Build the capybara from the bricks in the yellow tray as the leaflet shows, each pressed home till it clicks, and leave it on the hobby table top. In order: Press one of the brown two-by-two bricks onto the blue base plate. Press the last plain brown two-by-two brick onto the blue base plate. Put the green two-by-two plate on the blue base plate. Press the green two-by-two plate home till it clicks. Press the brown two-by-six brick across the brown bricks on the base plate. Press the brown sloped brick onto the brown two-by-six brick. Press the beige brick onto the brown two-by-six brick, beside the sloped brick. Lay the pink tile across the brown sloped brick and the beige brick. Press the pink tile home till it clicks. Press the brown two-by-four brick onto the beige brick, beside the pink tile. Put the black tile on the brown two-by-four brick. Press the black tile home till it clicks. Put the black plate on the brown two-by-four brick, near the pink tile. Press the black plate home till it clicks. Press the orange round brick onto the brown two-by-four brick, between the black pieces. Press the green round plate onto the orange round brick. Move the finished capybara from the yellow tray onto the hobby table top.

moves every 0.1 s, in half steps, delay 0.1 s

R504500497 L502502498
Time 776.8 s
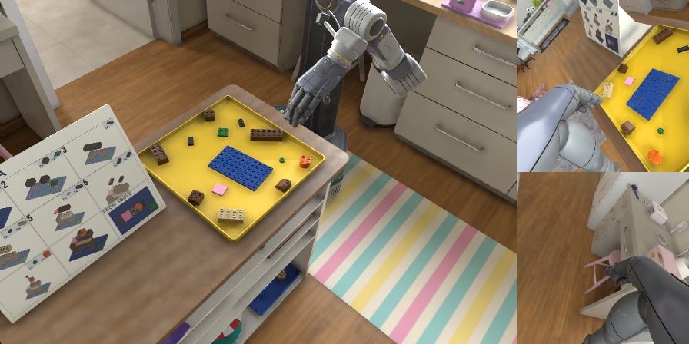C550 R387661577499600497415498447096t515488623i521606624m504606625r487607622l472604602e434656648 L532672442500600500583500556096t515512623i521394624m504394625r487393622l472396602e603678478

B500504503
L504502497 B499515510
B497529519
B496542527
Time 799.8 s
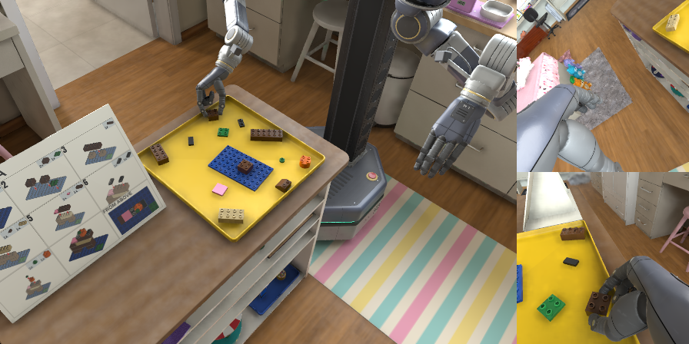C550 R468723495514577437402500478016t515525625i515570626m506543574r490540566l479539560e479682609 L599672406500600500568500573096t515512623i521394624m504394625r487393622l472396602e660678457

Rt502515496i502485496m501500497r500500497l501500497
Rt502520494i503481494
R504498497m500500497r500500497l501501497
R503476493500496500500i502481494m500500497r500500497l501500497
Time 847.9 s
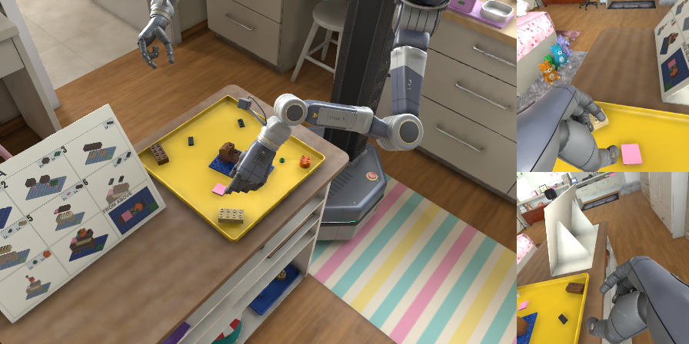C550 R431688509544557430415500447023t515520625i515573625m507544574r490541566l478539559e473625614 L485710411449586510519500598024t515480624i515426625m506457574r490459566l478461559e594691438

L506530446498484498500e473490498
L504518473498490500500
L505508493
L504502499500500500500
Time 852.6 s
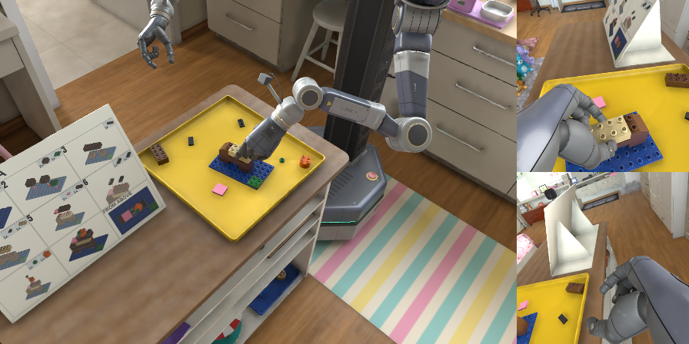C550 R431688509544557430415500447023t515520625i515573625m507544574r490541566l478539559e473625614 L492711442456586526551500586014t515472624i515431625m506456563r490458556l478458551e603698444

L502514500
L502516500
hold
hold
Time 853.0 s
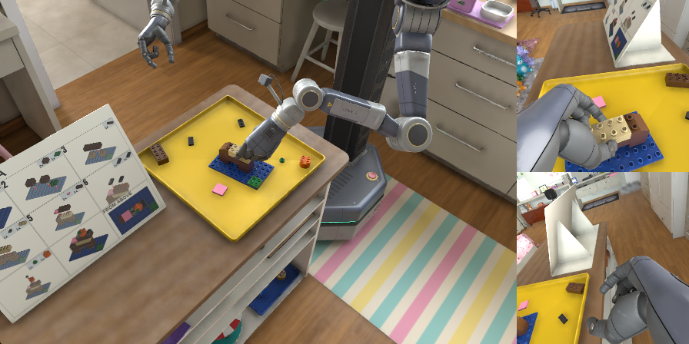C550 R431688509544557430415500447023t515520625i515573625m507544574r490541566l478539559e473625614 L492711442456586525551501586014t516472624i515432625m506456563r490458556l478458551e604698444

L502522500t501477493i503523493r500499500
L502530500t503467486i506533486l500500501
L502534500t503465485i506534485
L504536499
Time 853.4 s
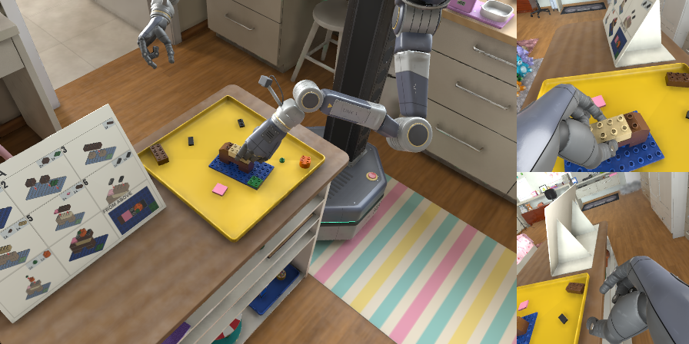C550 R431688509544557430415500447023t515520625i515573625m507544574r490541566l478539559e472625614 L492712442455586525551501586013t517472624i515432625m506456563r490457556l478458551e604699445

L504532499m500499500l501500500
hold
L502528502
hold
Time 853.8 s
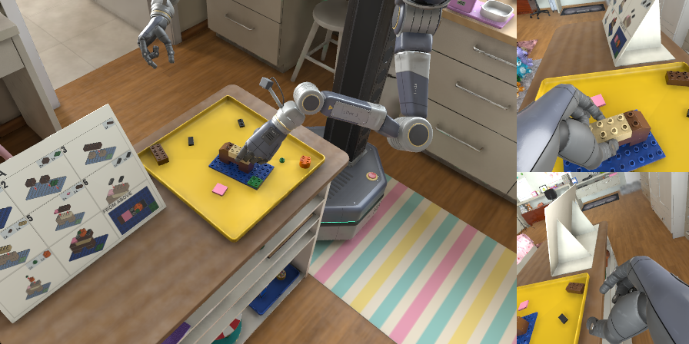C550 R431688509544557430415500447023t515520625i515573625m507544574r490541566l478539559e472625614 L492713442455586525551502586014t518472624i515433625m506455563r490457556l478458551e605700446

L502524502
L502512502e478488487
L502502502t501473490i505526491
L502500502t500490498i501509498
Lt501501500i500499500
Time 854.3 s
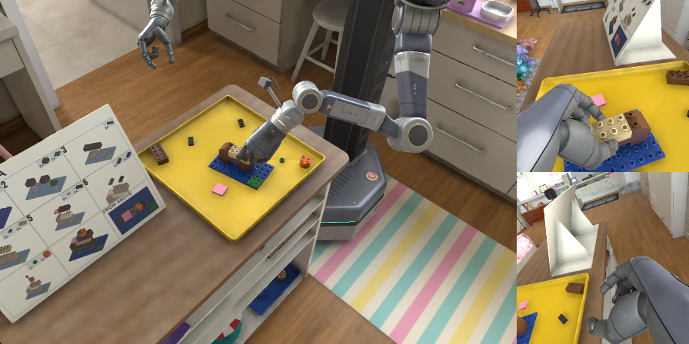C550 R431688509544557430415500447023t515520625i515573625m507544574r490541566l478539559e472625614 L492713442456586526551500586014t518472624i516432625m506455563r490457556l478458551e604699444

Lt500502500i498498500
Lt500503500i499498500
Lt501504500i500497500
hold
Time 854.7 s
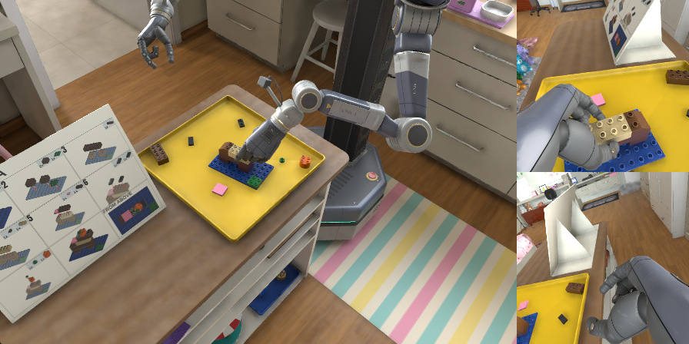C550 R431688509544557430415500447023t515520625i515573625m507544574r490541566l478539559e473625614 L492713442456586526551500586020t518476624i515429625m506455563r490457556l478458551e604698444

Lt500504500m500500501r500500501l500500501
L504498497t498503500i500501500m500501505r500502504l500502503
L504478497i500501500m500502507r500501504l501503504
L504460499t498501500i500499500m500502508r500502506l500501504
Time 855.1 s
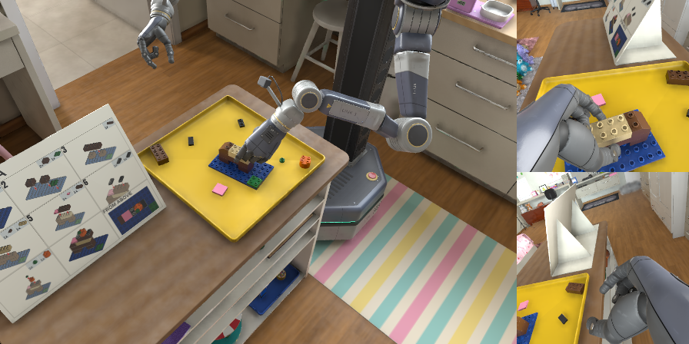C550 R431688509544557430415500447023t515520625i515573625m507544574r490541566l478539559e473625614 L492711442456586526551500586023t517480624i515428625m506456567r490458560l478460554e603698443

L502464502i500499500m500500506r500500504l500500502
L502478500t499500500m500500503r500500502l500500502
L502492500m500500502r500500502
Ll500500502
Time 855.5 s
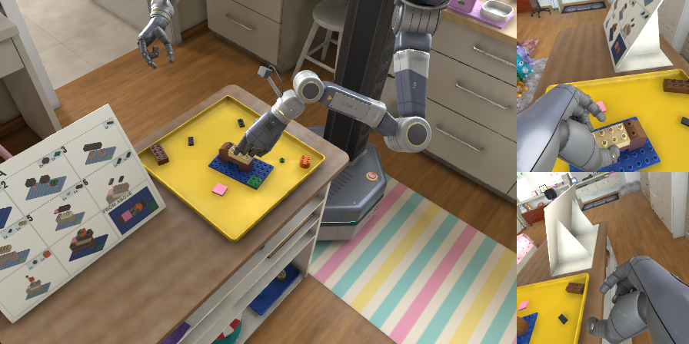C550 R431688509544557430415500447023t515520625i515573625m507544574r490541566l478539559e473625614 L492705442456586526551500586024t516480624i515427625m506457573r490459564l478460557e601695441

L504502499
Lr500501501
Ll501500501
Lt500503501i500495501
Lt499513502i499485502
Lt500524500i500475500l500501501
Lt500527498i501474497
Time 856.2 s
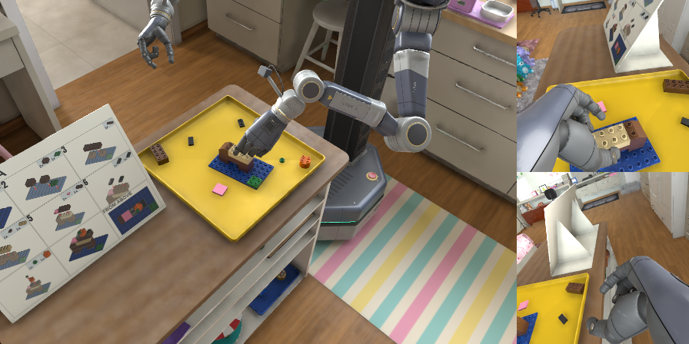C550 R431688509544557430415500447023t515520625i515573625m507544574r490541566l478539559e473625614 L492705442456586526551500586037t515488626i514416627m506457574r490460566l479460559e601696441

Lt500519497
Lt500510498
Ll501500500
hold
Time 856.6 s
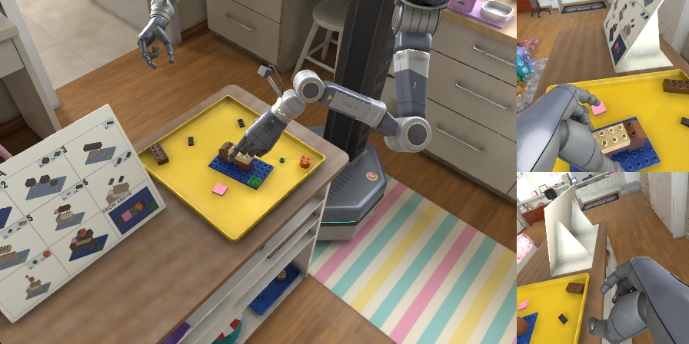C550 R431688509544557430415500447023t515520625i515573625m507544574r490541566l478539559e473625614 L492705442456586526551500586071t515512623i516395624m506457574r490460566l479461560e601696441

hold
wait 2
L497488492497512494500t500495501i500504501
L492476485495526491500t500485502i500516501
L489482481492532489500t500484500i500518497e468444460
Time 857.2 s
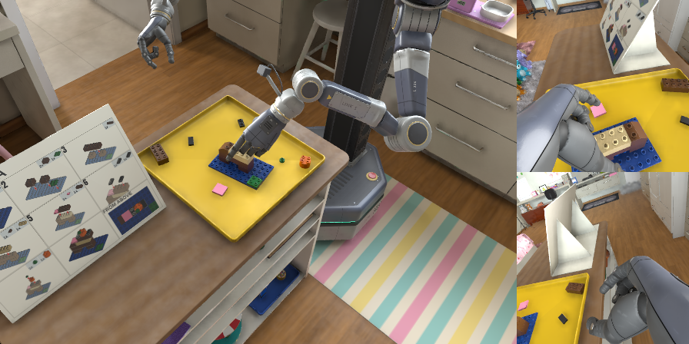C550 R431688509544557430415500447023t515520625i515573625m507544574r490541566l478539559e473625614 L491702441462588528559500581062t515506624i516401625m506457574r490460566l479461560e600691438

L487494484490532489500t500487496i500514492e469448466
L487500484488534490500t500491489i501513483
L487504484488534490500t501489484i501511487
L487506484487534492500t501490486i500503492
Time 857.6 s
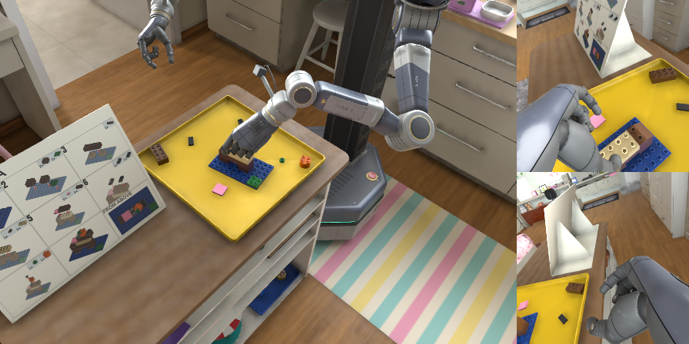C550 R431688509544557430415500447023t515520625i515573625m507544574r490541566l478539559e473625614 L488702437478593528577500563034t516489615i517423610m506457574r490460566l479461560e596683432

L487508484487534492500t500494492i500502498
L489510483487534492500t500497497
L489510483485534494500i500504499
L490512485485534494500t500496500i501506499m500500499r500500499l500500499
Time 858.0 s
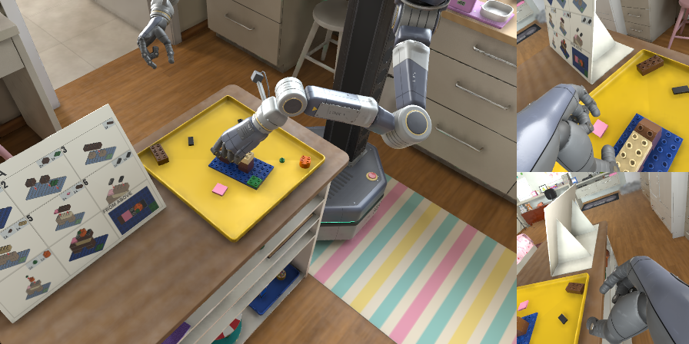C550 R431688509544557430415500447023t515520625i515573625m507544574r490541566l478539559e473625614 L485704433490597522591500541026t516482606i516425607m506457574r490460566l479461560e592678430

L490514485485532494500t500499500i499500500m500500501r500500501l500500501
L490514485483532496500i500498501r500500501l500500501
L490516485484534498500e465476499
L490518485484534498500i500499500
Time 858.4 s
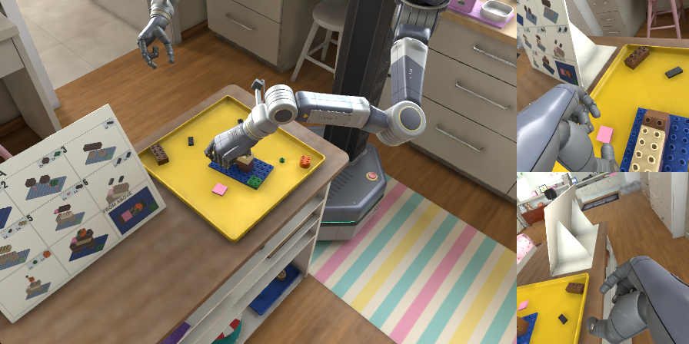C550 R431688509544557430415500447023t515520625i515573625m507544574r490541566l478539559e473625614 L483706430497599513598500520025t516481606i516425608m506457574r490460566l479461560e588675430

L490518485484534500500l500500499
L490518485484534500500
L492520485484534500500
L492522487484534502500
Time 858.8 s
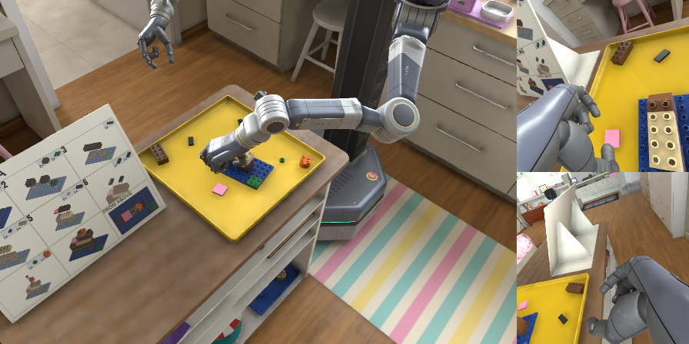C550 R431688509544557430415500447023t515520625i515573625m507544574r490541566l478539559e473625614 L480710426500600501600500493025t517481606i516425608m506457575r490460566l478461559e584673430

L492524485484534504500
L492528485484534504500
L492532485484532504500
L494540489487530506500
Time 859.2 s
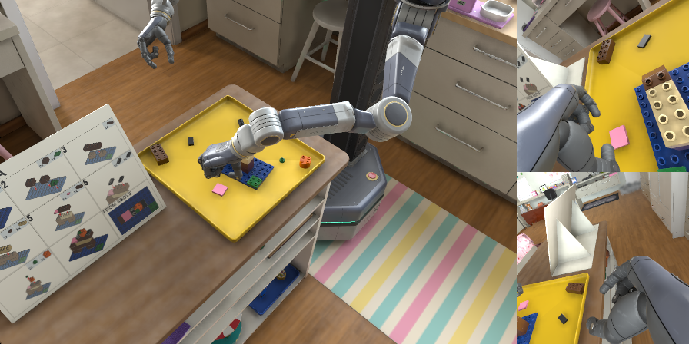C550 R431688509544557430415500447023t515520625i515573625m507544574r490541566l478539559e473625614 L477716423497599490595500468025t517481606i516425608m506457575r490460566l478461559e580674432

L497544490491524505500
L499528494494514503500
L502510498
hold
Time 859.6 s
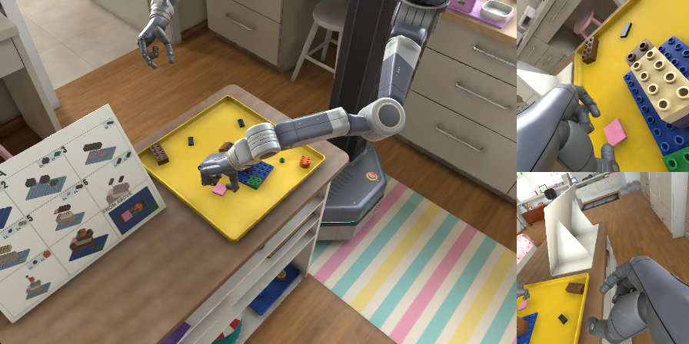C550 R431688509544557430415500447023t515520625i515573625m507544574r490541566l478539559e473625614 L476722421492599485589500454025t517481606i516425608m506457575r490460566l478461559e578676434

hold
hold
L502500500
L502498500
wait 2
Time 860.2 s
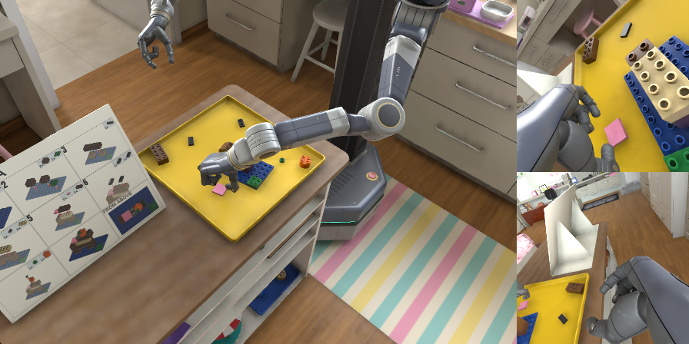C550 R431688509544557430415500447023t515520625i515573625m507544574r490541566l478539559e473625614 L476722421492599485589500455025t517481606i516425608m506457575r490460566l478461559e577676434

hold
L502522500e486496504
L502540498498500500500e487502508
L504536497
L502522500
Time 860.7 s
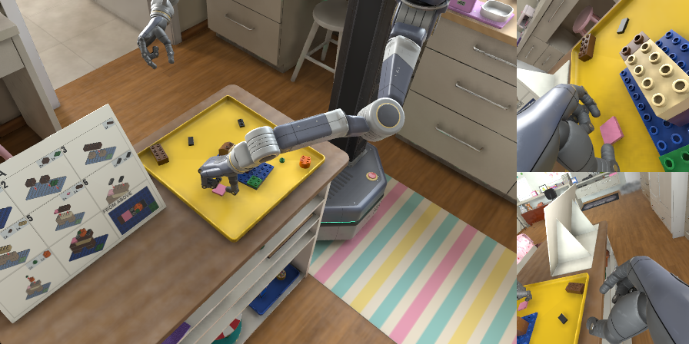C550 R431688509544557430415500447023t515520625i515573625m507544574r490541566l478539559e473625614 L476727420492598484589500455025t517481606i516425608m506457575r490460566l478461559e577677435

L502512500
hold
hold
Lt500496500i500503501
Lt500495500i500504501
